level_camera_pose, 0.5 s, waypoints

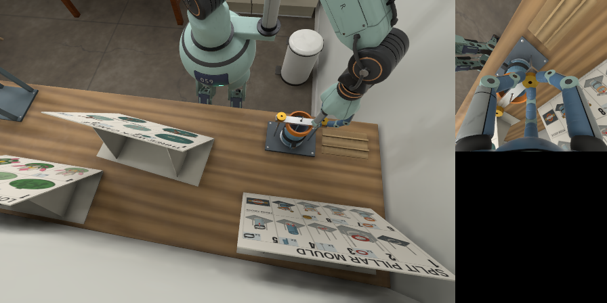R 258 566 295, 0 100 1, 2 1 -100, 20, tips 0 -19 146, 15 9 145, -15 9 145. Base. Camera 731, -5 94 34, 100 6 0
R565642324500600501502501400020t500500500i500500500m500500500 B500500500

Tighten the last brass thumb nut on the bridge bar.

R564641324500600500413500451005t500520489i476486483m522485484 B500501500
